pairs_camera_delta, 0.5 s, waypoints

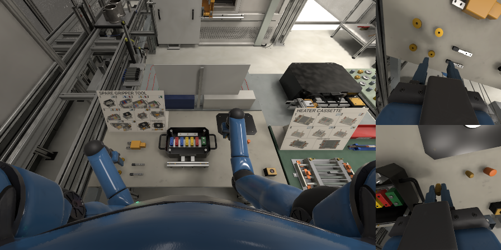R 244 69 909, 0 53 85, 100 0 0, 16. L -399 220 799, 0 53 85, 98 -15 10, 48. Base. Head 0 58. Camera 906, 0 -53 -85

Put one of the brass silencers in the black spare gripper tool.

R: position x=-180 y=-37 z=-5 rotation rx=-0.2 ry=+0.1 rz=-0.1 grip=-9 | L: position x=+0 y=+0 z=+0 | base forward=+0 left=+0 turn_left=+0.0 | head pan=+0.1 tilt=+0.1
